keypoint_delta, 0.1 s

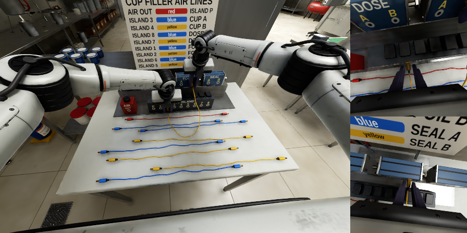R 98 392 564, -4 94 34, 99 0 10, 19. L -42 478 454, -3 94 34, 100 0 10, 28. Base. Head -5 50. Camera 1368, 0 77 64, 100 0 0

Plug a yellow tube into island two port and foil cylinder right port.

R500499499492500499510500500 L500498499494501500503501501 B500500500
